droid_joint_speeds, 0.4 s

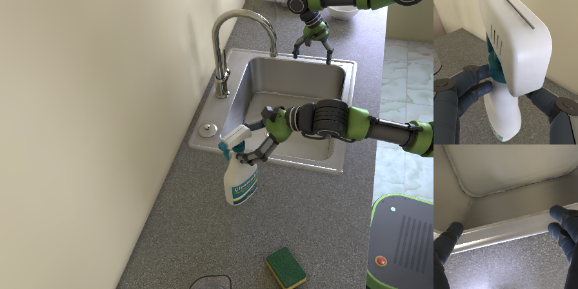R joints 0 38 40 1 -115 0, 610 -220 948, 4 1 -100, 100 -1 4, 106, tips 0 -62 146, 12 61 147, -12 61 147. L joints 19 -3 110 25 -40 81, 616 426 1144, 64 63 -43, 70 -71 -1, 23, tips 0 18 144, 12 -20 146, -12 -22 146. Torso joints 816. Camera 323 1001 1954, 34 -54 -77, -90 -42 -10

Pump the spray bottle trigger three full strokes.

[0.07, -0.21, 0.42, 0.47, 0.16, 0.01, 0.39, 0.000, 0.042, 0.005, 0.000, -0.031, 0.005, 0.000, -0.031, 0.005, -0.04, -0.21, 0.21, 0.67, -0.40, -0.70, 0.94, 0.000, 0.000, 0.000, 0.000, 0.000, 0.000, 0.000, 0.000, 0.000, 0.000]
